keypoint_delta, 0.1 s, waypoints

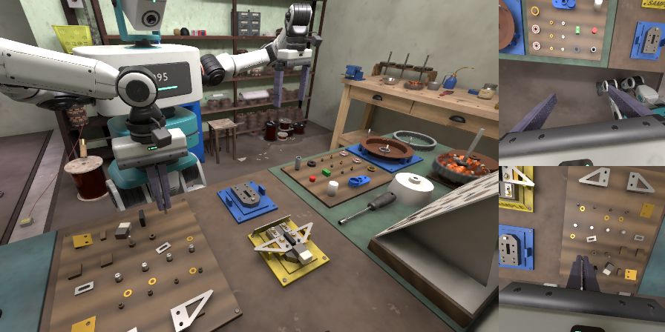R -189 351 407, 0 100 0, -88 0 -48, 4. L 153 225 842, 0 100 0, -74 0 -68, 128. Base. Camera 444, 1 52 85, 100 -2 0

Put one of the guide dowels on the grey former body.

R573497539495499499503499503 L501501500500499499500500499 B499500500
